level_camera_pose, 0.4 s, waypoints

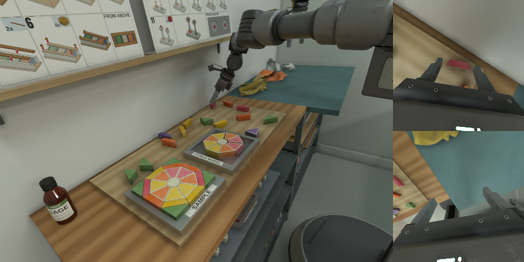R 484 146 1113, 0 100 0, 77 0 63, 110. L 56 358 1004, -49 86 15, 30 0 95, 74. Base. Camera 420, -5 47 88, 100 10 0
R621536528500600500577500563110 L514590501451586515530500595074 B500500500

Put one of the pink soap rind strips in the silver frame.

L514595502451586515530500595074
